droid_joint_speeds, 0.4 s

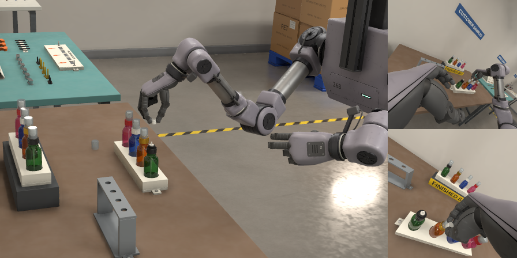R joints 49 -12 88 -25 -101 15, 641 -233 183, 1 -2 -100, 93 -37 1, 8, tips 15 34 124, 21 58 125, 5 57 126, -12 43 56, -28 40 51. L joints 25 42 115 100 -71 44, 501 203 251, -26 -90 -34, -96 28 0, 63, tips 15 -8 125, 24 -86 125, 5 -86 126, -11 -40 66, -27 -38 59. Torso joints 388. Base. Camera 1465 1259 787, -51 -79 -35, -85 53 5

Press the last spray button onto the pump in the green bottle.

[0.05, -0.01, -0.08, 0.45, 0.11, -0.47, 1.00, -0.001, 0.002, 0.000, 0.000, -0.004, -0.001, 0.000, -0.003, -0.003, 0.000, 0.000, 0.000, 0.000, 0.000, 0.000, 0.00, 0.00, 0.00, 0.00, 0.00, 0.00, 0.35, 0.000, 0.000, 0.000, 0.000, 0.000, 0.000, 0.000, 0.000, 0.000, 0.000, 0.000, 0.000, 0.000, 0.000, 0.000, 0.000, 0.000, 0.000, 0.000]
